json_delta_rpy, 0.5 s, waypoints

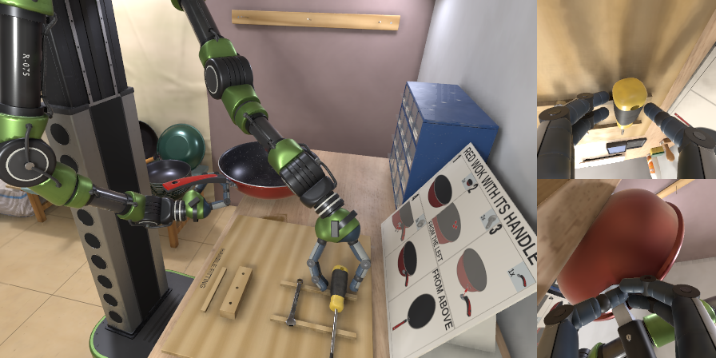R 296 38 941, 49 77 40, -81 24 54, 0, tips 0 -7 130, 12 1 128, -12 9 131. L 674 -221 917, 20 -44 -88, 98 7 19, 44, tips 0 31 145, 12 -30 146, -12 -30 146. Base. Camera 699 -742 1439, -29 82 -49, 94 34 2

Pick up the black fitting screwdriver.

{"right": {"position": {"x": 0.0, "y": 0.1, "z": 0.2}, "rotation": {"roll": 0.0, "pitch": 0.1, "yaw": 0.0}, "thumb": {"thumb_x": 0.0, "thumb_y": 7.2, "thumb_z": -4.6}, "index": {"index_x": 0.0, "index_y": -0.6, "index_z": -0.5}, "middle": {"middle_x": 0.0, "middle_y": -9.8, "middle_z": -5.9}}, "left": {"position": {"x": 0.1, "y": 0.2, "z": -0.1}, "grip": 0.24, "thumb": {"thumb_x": 0.0, "thumb_y": -7.3, "thumb_z": 0.0}, "index": {"index_x": 0.0, "index_y": 7.4, "index_z": 0.0}, "middle": {"middle_x": 0.0, "middle_y": 7.1, "middle_z": 0.0}}}
